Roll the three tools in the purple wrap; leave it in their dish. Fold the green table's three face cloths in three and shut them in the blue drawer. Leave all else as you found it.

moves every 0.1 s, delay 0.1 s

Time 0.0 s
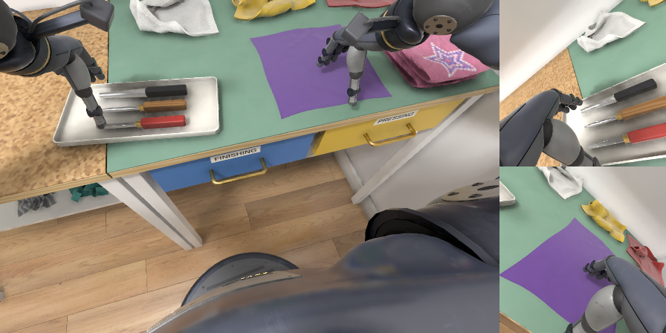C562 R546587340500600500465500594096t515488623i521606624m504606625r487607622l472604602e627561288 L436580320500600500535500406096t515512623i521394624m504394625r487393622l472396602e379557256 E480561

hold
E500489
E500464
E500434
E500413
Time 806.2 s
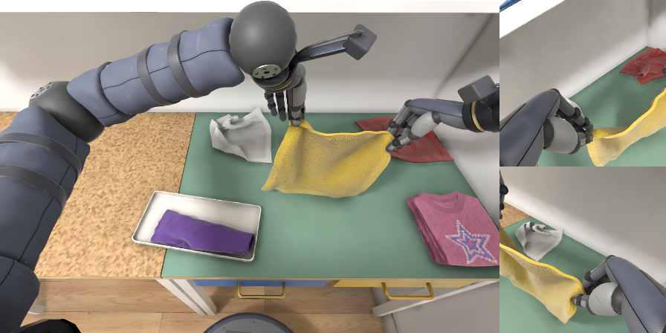C552 R575592331469595496486500599000t515541625i523553626m504552626r487547621l472549609e640550243 L524581335523597498485501401000t514463625i522450625m504450626r488453621l472451609e434563315 E505552

R506476507501500492500 L497503498
R505477506501500493500 L497504498500499501500
R503485503
R500495501
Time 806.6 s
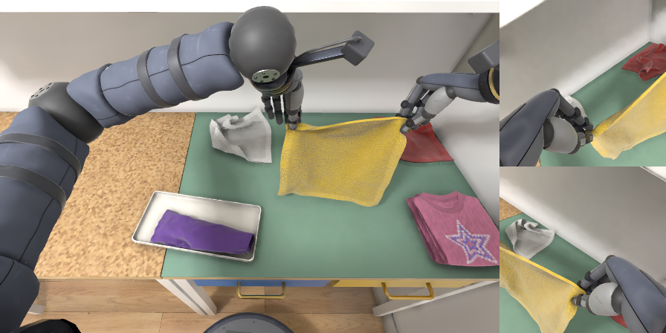C552 R578582334479598498486499599000t515541625i523553626m504552626r487547621l472549609e639547246 L523582334521598498486501401000t514463625i522450625m504450626r488453621l472451609e433564315 E505552

hold
hold
hold
hold
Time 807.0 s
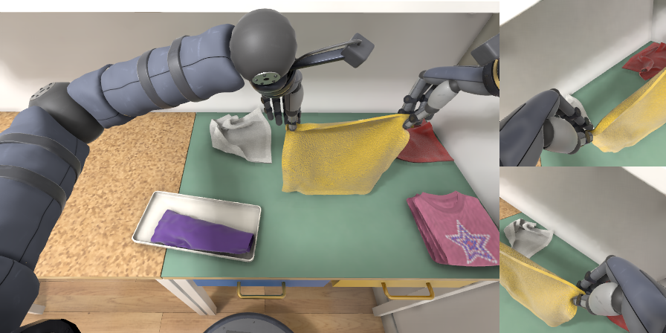C552 R578582334479598498486500599000t515541625i523553626m504552626r487547621l472549609e638547246 L523582334521598498486501401000t514463625i522450625m504450626r488453621l472451609e433564315 E505552

hold
hold
hold
hold
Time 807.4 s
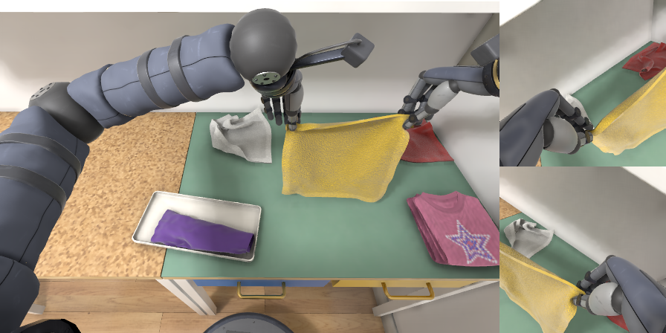C552 R578582334479598497486500599000t515541625i523553626m504552626r487547621l472549609e639547246 L523582334521598498486501401000t514463625i522450625m504450626r488453621l472451609e433564315 E505552

hold
hold
hold
hold
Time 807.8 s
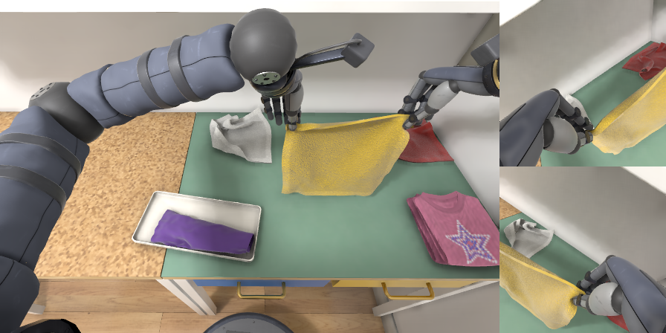C552 R578582334479598497486500599000t515541625i523553626m504552626r487547621l472549609e639547246 L523582334521598498486501401000t514463625i522450625m504450626r488453621l472451609e433564315 E505552

hold
hold
hold
hold
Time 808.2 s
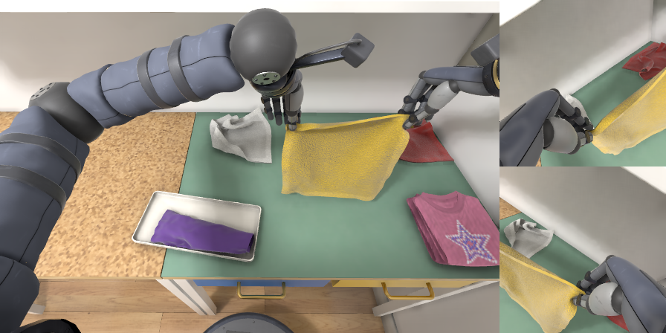C552 R578582334479598497486500599000t515541625i523553626m504552626r487547621l472549609e639547246 L523582334521598498486501401000t514463625i522450625m504450626r488453621l472451609e433564315 E505552

hold
hold
hold
hold
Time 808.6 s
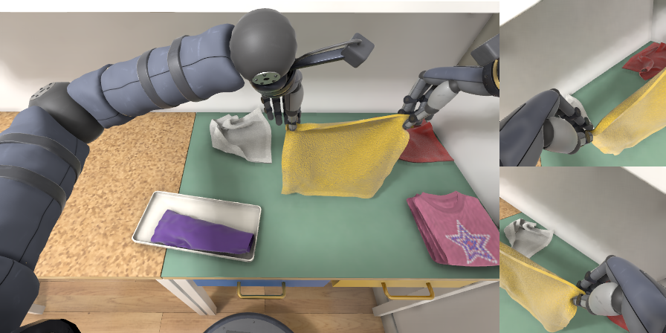C552 R578582334479598497486500599000t515541625i523553626m504552626r487547621l472549609e639547246 L523582334521598498486501401000t514463625i522450625m504450626r488453621l472451609e433564315 E505552

hold
hold
hold
hold
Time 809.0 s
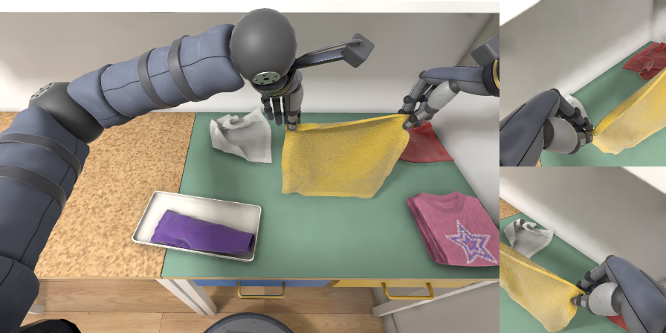C552 R578582334479598497486500599000t515541625i523553626m504552626r487547621l472549609e639547246 L523582334521598498486501401000t514463625i522450625m504450626r488453621l472451609e433564315 E505552

hold
hold
hold
hold
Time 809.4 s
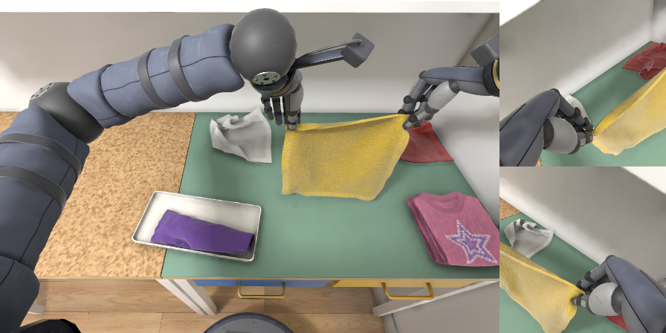C552 R578582334479598497486500599000t515541625i523553626m504552626r487547621l472549609e639547246 L523582334521598498486501401000t514463625i522450625m504450626r488453621l472451609e433564315 E505552

hold
hold
hold
R500500501 L500500501
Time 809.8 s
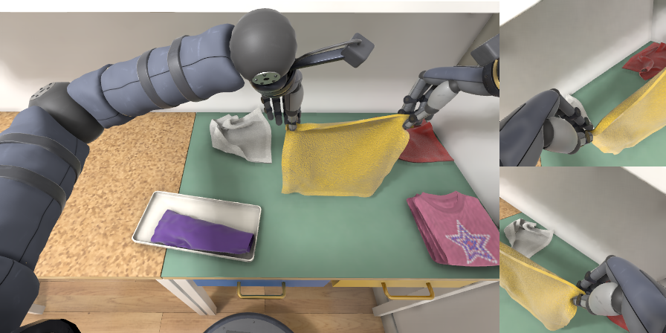C552 R578582334479598497486500599000t515541625i523553626m504552626r487547621l472549609e639547246 L523582334521598498486501401000t514463625i522450625m504450626r488453621l472451609e433564315 E505552

R500500509501500500500 L500500509501500500500
R500500518503500500500 L500500518503500500500
R501500523504500500500 L499500523504500500500
R500500523504500501500e496495511 L499500523504500499500
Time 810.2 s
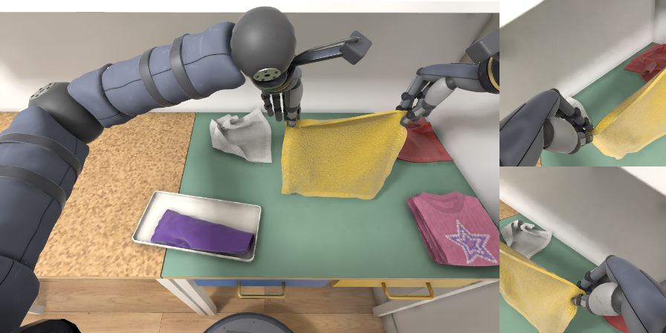C552 R578582339479598500486497599000t515541625i523553626m504552626r487547621l472549609e637547250 L523582339521598500486503401000t514463625i522450625m504450626r488453621l472451609e433564315 E505552

R500499522505500501500e496497511 L499500522504500499500
R500498521505500500500e496498511 L499500521504500499500
R501500520504500500500 L500499520504500499500
R501500521504500501500 L500500521505500499500
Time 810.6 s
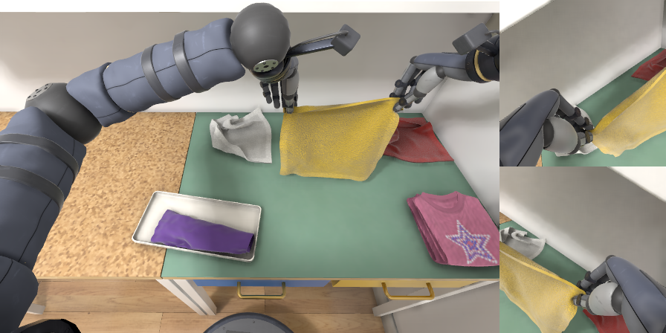C552 R578582349479597506486491599000t515542625i523553626m504552626r487547621l472549609e635545255 L523582349522597506486509401000t514463625i522450625m504450626r488453621l472451609e432564315 E505552

R500500521504500501500 L500500521505500500500e498498500
R500500520504500501500 L500500521504500500500e498497500
R500499520505500500500 L500499520504500499500
R500499521505500500500 L500500520504500499500
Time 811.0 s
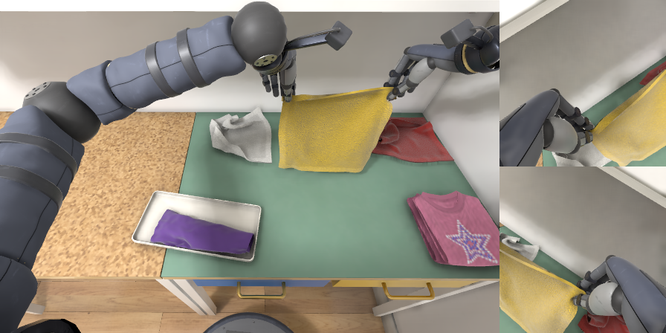C553 R578582359477597512486485598000t515542625i523553626m504552626r487547621l472549609e633546260 L523582359522597512486515402000t515463625i522450625m504450626r488453621l472451609e432563315 E505552

R500501522504500501500 L499501521504500499500
R501501523503500501500 L500501523503500499500
R501501524503500500500 L500501525503500500500
R500501525503500500500 L500500525503500500500
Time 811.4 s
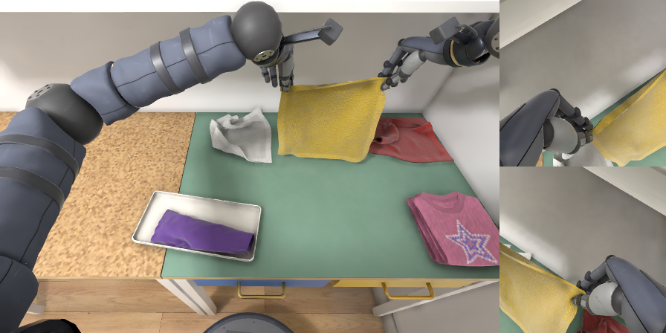C552 R579582369476596517486479597000t515542625i523553626m504552626r487547621l472549609e630547267 L523582368523596517486520403000t515463625i522450625m504450626r488453621l472451609e433564315 E505552

R500501526503501500500 L500501525503500499500
R502502534503501501500 L500502533503499499500
R501506505498500500500 L500506505498500500500 B501500501
L498507504 B501500500
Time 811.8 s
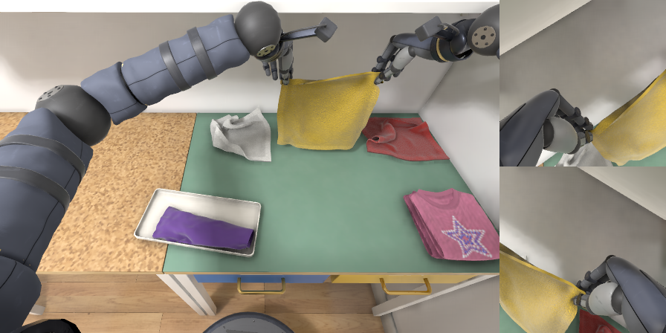C552 R579582377477595519486477596000t515542625i523553626m504552626r487547621l472549609e628548276 L524582377523595520485524404000t515463625i522450625m504450626r488453621l472451609e435566320 E505552

R499506505498499501500
hold
R501506505498500500500 L498510513
R500508513 B500500500
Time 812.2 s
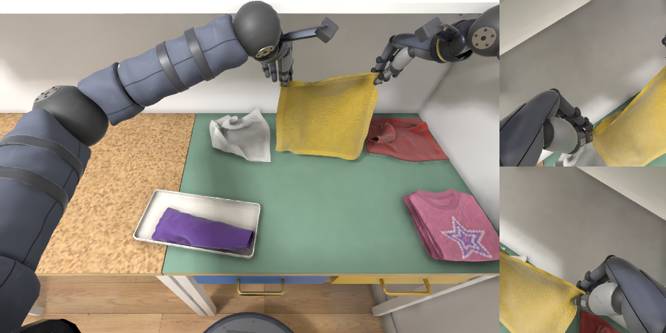C552 R578582376477595519485477596000t515542625i523553626m504552626r487547621l472549609e628548275 L523582374523595519485523404000t515463625i522450625m504450626r488453621l472451609e434566319 E505552

hold
R499504513500500500500 L500504507 B499500499
R499502512 L500503507
L501504507499500500500
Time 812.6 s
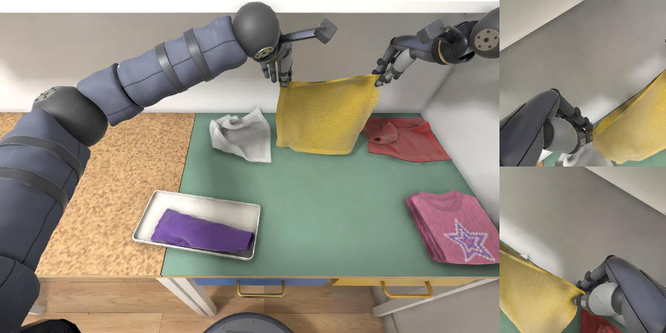C552 R578584374477596518485478596000t515542625i523553626m504552626r487547621l472549609e628548272 L522583373523596519485522404000t515463625i522450625m504450626r488453621l472451609e433566317 E505552

L500504507
R499501509 L499504506
hold
L499504507
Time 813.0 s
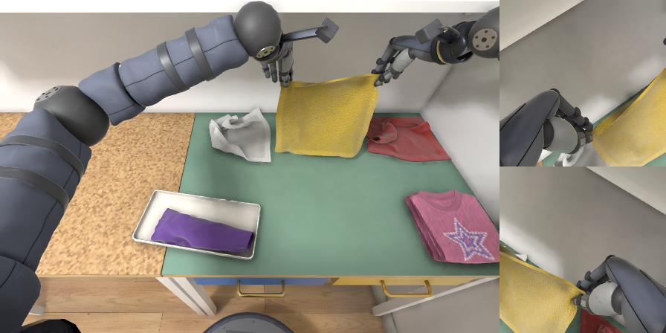C552 R578584375477596518485478596000t515542625i523553626m504552626r487547621l472549609e628548272 L523583373523596518485522404000t515463625i522450625m504450626r488453621l472451609e434565317 E505552

R499501509 L498504507
hold
hold
L499504507
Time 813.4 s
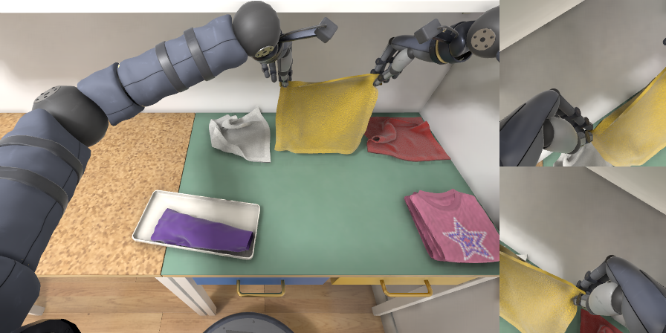C552 R578584375477596518485478596000t515542625i523553626m504552626r487547621l472549609e628548273 L523583373523596518485522404000t515463625i522450625m504450626r488453621l472451609e433565317 E505552

hold
hold
hold
hold
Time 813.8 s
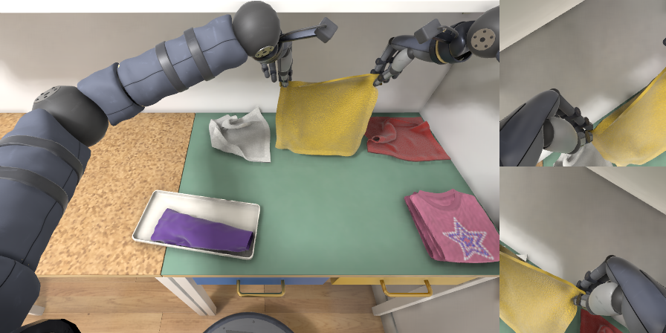C552 R578584375477596518485478596000t515542625i523553626m504552626r487547621l472549609e628548273 L523583373523596518485522404000t515463625i522450625m504450626r488453621l472451609e433565317 E505552

hold
hold
hold
hold
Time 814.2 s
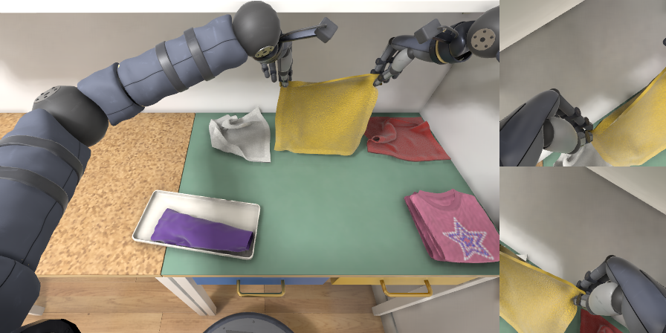C552 R578584375477596518485478596000t515542625i523553626m504552626r487547621l472549609e628548273 L523583373523596518485522404000t515463625i522450625m504450626r488453621l472451609e433566317 E505552

hold
hold
hold
hold
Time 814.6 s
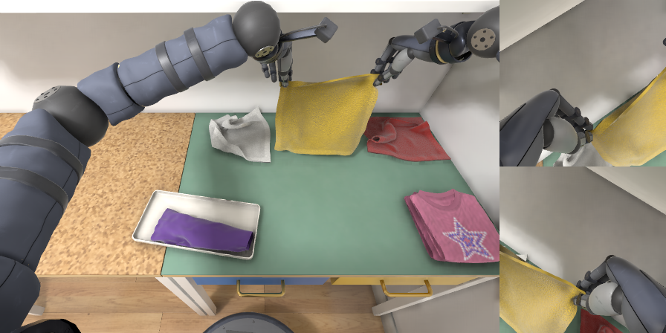C552 R578584375477596518485478596000t515542625i523553626m504552626r487547621l472549609e628548273 L523583373523596518485522404000t515463625i522450625m504450626r488453621l472451609e433566317 E505552

hold
hold
hold
hold
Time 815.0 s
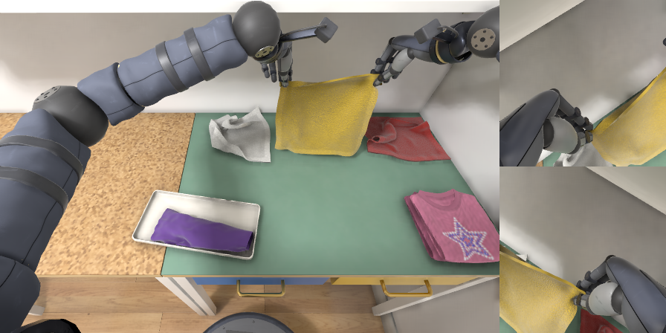C552 R578584375477596518485478596000t515542625i523553626m504552626r487547621l472549609e628548273 L523583373523596518485522404000t515463625i522450625m504450626r488453621l472451609e433566317 E505552

hold
hold
hold
hold
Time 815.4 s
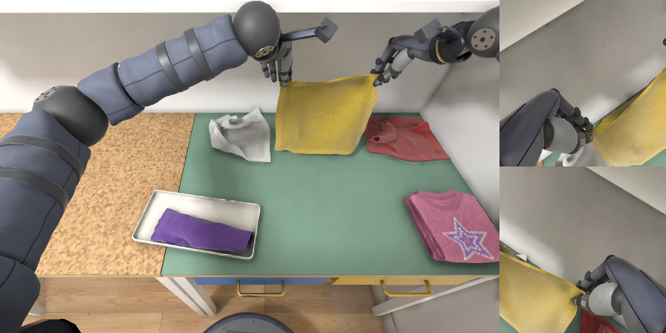C552 R578584375477596518485478596000t515542625i523553626m504552626r487547621l472549609e628548273 L523583373523596518485522404000t515463625i522450625m504450626r488453621l472451609e433566317 E505552

hold
hold
hold
hold
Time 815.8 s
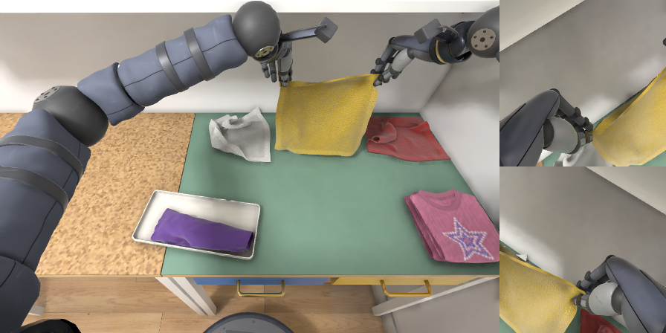C552 R578584375477596518485478596000t515542625i523553626m504552626r487547621l472549609e628548273 L523583373523596518485522404000t515463625i522450625m504450626r488453621l472451609e433566317 E505552

R499501502501500500500 L498505501500499500500
R499501496502501501500 L497506496501499499500
R499502492503501501500 L497506492502499499500
R502500489505501501500 L500500489505499499500
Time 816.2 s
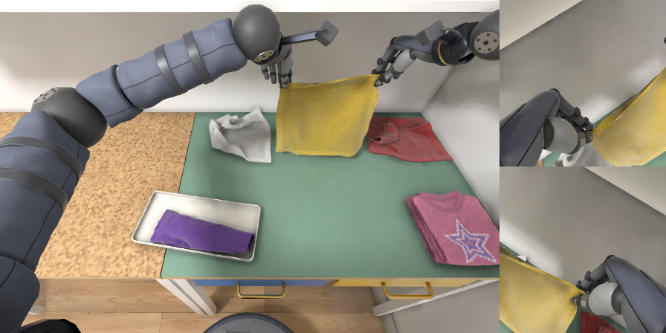C553 R578584371476595520486476596000t515542625i523554626m504552626r487547621l472549609e630548265 L522585369523595519487523404000t515463625i522450625m504450626r488453621l472451609e432567313 E505552

R503499490509500501500 L503499490508500499500
R503501495511500502500 L502502496511500499500
R501503499512500502500 L500504500513500498500
R499503500513500502500 L498504500513500498500
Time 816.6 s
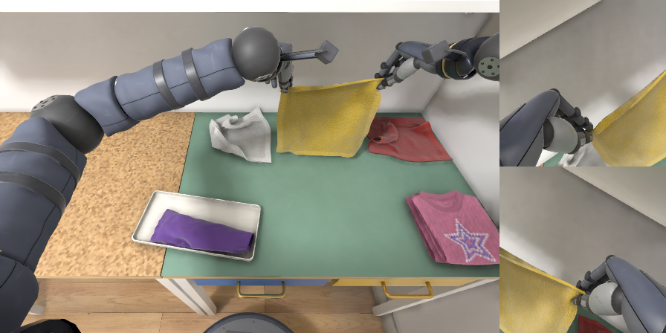C552 R579585370474591533487463592000t515542625i523554626m504552626r487547621l472549609e633551261 L523585368525591533488536408000t515463625i522450625m504450626r488453621l472451609e429570314 E505552

R498503499514500502500 L498503498513500498500
R499502498513500502500 L499501497512500498500e493506497
L499501498507500499500
R500501500502500500500
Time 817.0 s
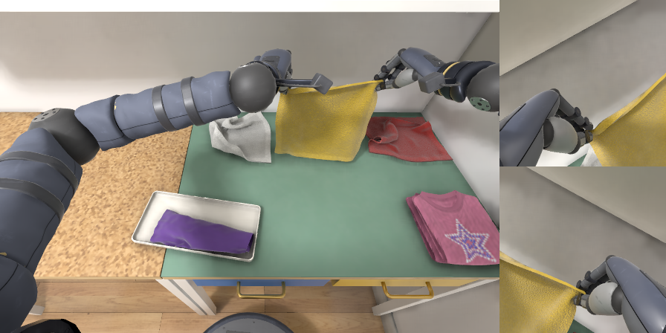C552 R578585370472582549488446583000t515542625i523554626m504552626r487547621l472549609e635556257 L522586368527583548489553416000t515463625i522450625m504450626r488453621l472451609e427573312 E505552

hold
R499500500 L499500500500500500500
hold
L500499500
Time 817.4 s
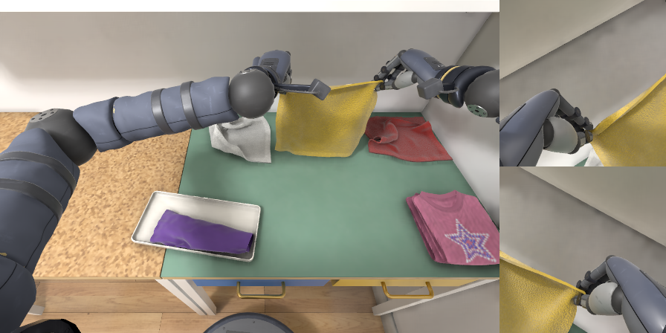C553 R578586370472582550488446583000t515542625i523554627m504552626r487547621l472549609e635557257 L522586368527583549489553416000t515463625i522450625m504450626r488453621l472451609e427574312 E505552

R500500507 L500499508
R500500516 L500499518
R500500521 L499500523
R500499521500499500500 L499500523
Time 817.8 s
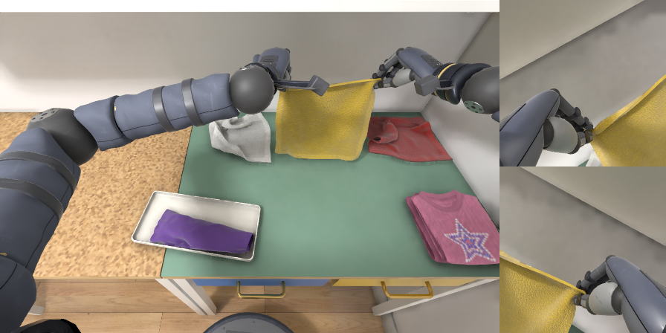C552 R578586374472582550488446583000t515542625i523554627m504552626r487547621l472549609e633556262 L522585373527583549489553416000t515463625i522450625m504450626r488453621l472451609e428573312 E505552

R500499518 L499500520
R501499514500500500500 L500499516
R500499511 L500499513
R500500510499500500500 L500500511
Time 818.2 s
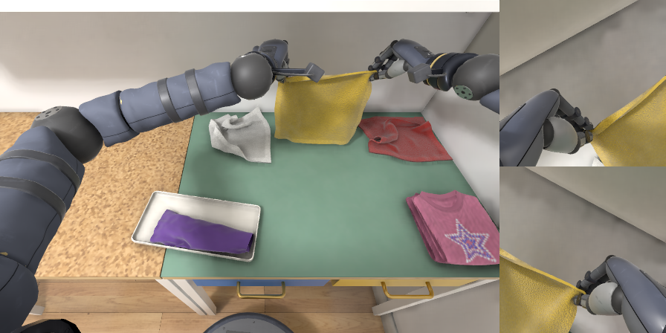C552 R578585382472582549488446583000t515542625i523554627m504552626r487547621l472549609e630554267 L522585381527583549489553416000t515463625i523450625m504450626r488453621l472451609e430573313 E505552

R501500507e496493506 L499501507
R500500504 L499501503500501499500
R500504501499500499500 L499504501499501500500
R500508500498500499500 L500508500498500500500e500499500
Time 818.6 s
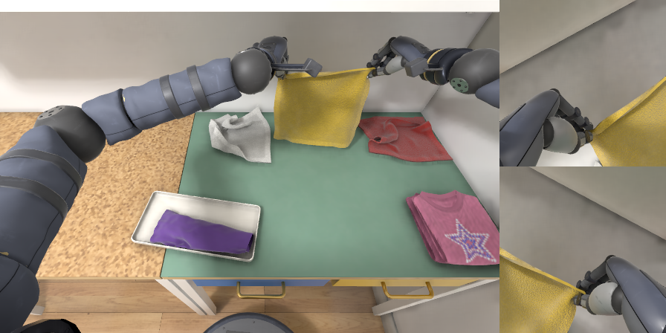C553 R578586384471583548487447584000t515542625i523554627m504552626r487547621l472549609e629553269 L522586384528583549488553416000t515463625i523450625m504450626r488453621l472451609e430573313 E505552

R500511500498500500500 L500511500498500500500
R500513500498500500500 L500512500498500500500
R500512497497500500500 L500513498497500501500
R500511494 L500511495
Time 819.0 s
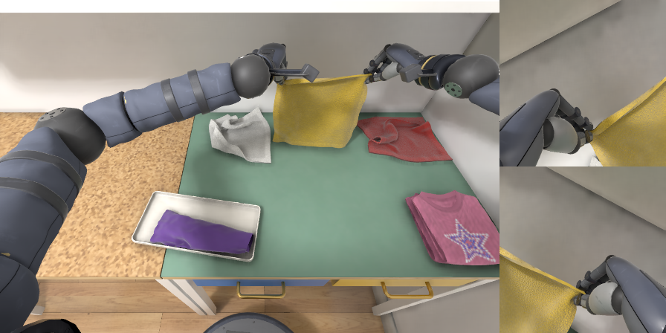C553 R578591384472585545487450586000t515542625i523554626m504552626r487547621l472549609e628554270 L522591384528585546488550414000t515463625i522450625m504450626r488453621l472451609e430574312 E505552

R500510491498500500500 L500510491498500500500
R500511489497500499500 L500510488497500500500
R500510487 L499510487
R500511486498500500500 L499511487498500501500
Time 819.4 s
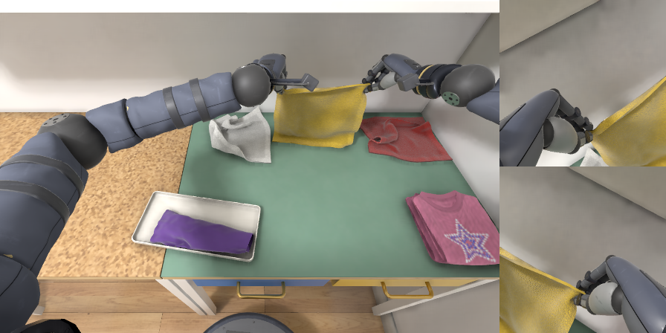C552 R578596380473587542487453587000t515542625i523554626m504552626r487547621l472549609e630556267 L522596380527586542488547412000t515463625i522450625m504450626r488453621l472451609e429577311 E505552

R500511486497500500500 L500512486497500501500
R500511487497500500500 L500512486497500500500
R500512487497500500500 L500512487497500500500e497502499
R499513486497500499500 L500512487497500501500e498503499
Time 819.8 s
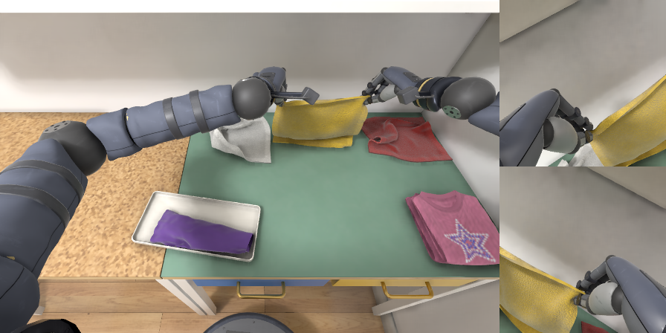C552 R578601374473588539487457589000t515542625i523554626m504552626r487547621l472549609e632557264 L522601374527588539488543411000t515463625i522450625m504450626r488453621l472451609e428579311 E505552

R500513486497500499500 L499513486497500501500e498505498
R500513485497500500500 L500513485497500500500
R500513485497500500500 L500513486497500500500
R499513485497500500500 L500513485497500501500
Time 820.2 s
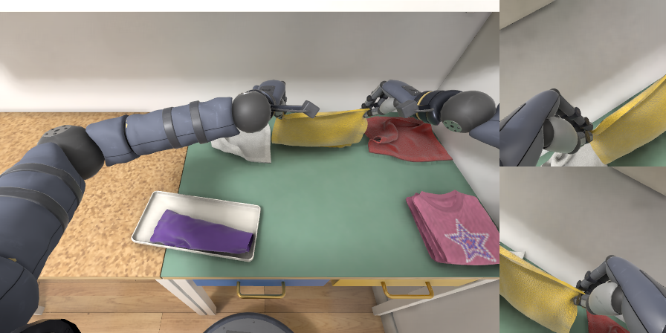C552 R578606369474590535487460591000t515542625i523554626m504552626r487547621l472549609e633558261 L522606368526590536488540409000t515463625i522450625m504450626r488453621l472451609e427581310 E505552

R500514485497500499500 L500514485497500501500
R500514484497500499500 L500514485497500500500
R499513484497500500500 L500513485497500500500
R500512485497500500500 L499513484497500501500
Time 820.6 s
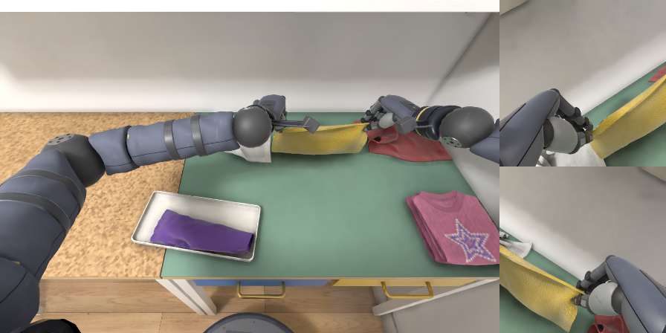C552 R578613361475592531486465593000t515542625i523554626m504552626r487547621l472549609e635561256 L522613361526591531487535407000t515463625i522450625m504450626r488453621l472451609e426585308 E505552

R500512485497500500500 L500512484497500501500
R500513485497499499500 L500512485497500500500e499504498
R500512485497499499500 L500513485497500500500
R500512484497500500500 L499512485497500501500
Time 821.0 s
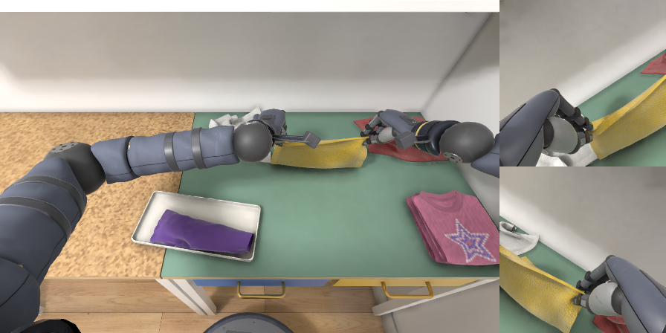C552 R578619354475593527486469594000t515542625i523554626m504552626r487547621l472549609e637561253 L522619354525593527487531406000t515463625i522450625m504450626r488453621l472451609e426588307 E505552

R499512484497500500500 L500512484497500501500
R500512484497500500500 L500512484497500501500
R500512484497500500500 L500512484497500500500
R500511484497500499500 L500511485497500500500
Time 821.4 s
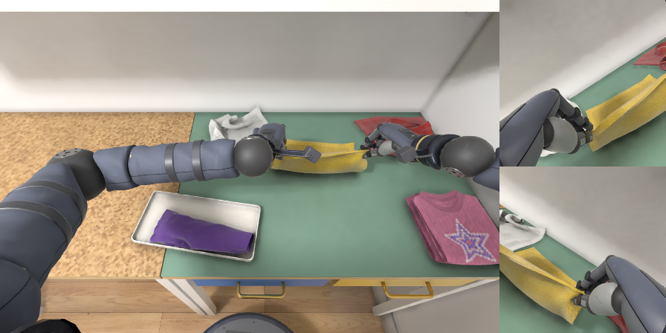C552 R578624347475594523486473595000t515542625i523554626m504552626r487547621l472549609e638563249 L522624347524594523487527405000t515463625i522450625m504450626r488453621l472451609e426591305 E505552

R499507489 L499508489
R500503496499500500500
hold
R500500500
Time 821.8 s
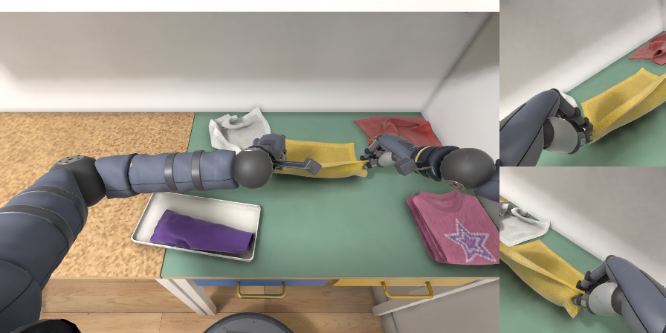C552 R578627344476595521486476596000t515542625i523554626m504552626r487547621l472549609e638563248 L522627343524595521487525404000t515463625i522450625m504450626r488453621l472451609e426593304 E505552

L500500500
hold
hold
hold
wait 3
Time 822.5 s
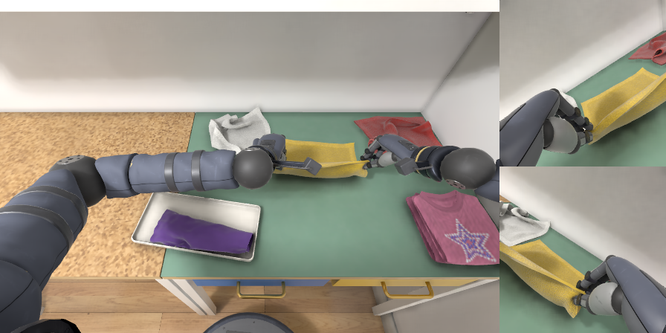C552 R578627343476595520486476596000t515542625i523554626m504552626r487547621l472549609e638563248 L522627343524595521487525404000t515463625i522450625m504450626r488453621l472451609e426593304 E505552

R500503495498500500500 L500503495498500500500
R500507490497500499500 L499507490496500501500e500500500
R501508487496500499500 L499508487496500501500e500501499
R501507486496500500500 L499507487496500501500e500503498
R501505487496500500500 L499507486496500501500e500503498
